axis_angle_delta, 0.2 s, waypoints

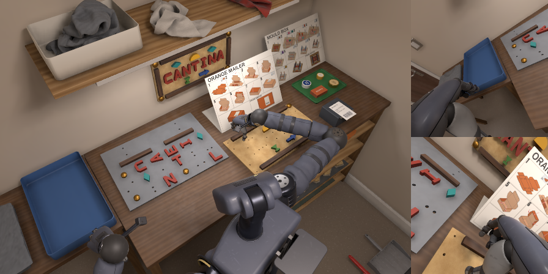R 438 -464 78, 0 0 -100, 97 -23 0, 42, tips 15 8 124, 15 86 125, 7 44 74, -10 40 66, -21 39 60. L 360 300 253, 0 0 -100, -100 0 0, 96, tips 15 12 123, 21 -106 124, 4 -106 125, -13 -107 122, -28 -104 102. Base. Camera -139 368 1246, 45 -46 -76, -74 -67 -3

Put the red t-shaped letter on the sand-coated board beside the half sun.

right position: 4.0 9.0 0.0; rotation: 0.04 0.31 0.95 1.1; thumb: 0.0 0.0 0.0; index: 0.0 0.0 0.0; middle: 0.0 0.0 0.0; ring: 0.0 0.0 -0.1; little: 0.0 0.0 0.0
left position: 0.1 0.0 0.0; rotation: 0.06 -0.61 0.79 0.2
base: 0.0 0.0 0.0
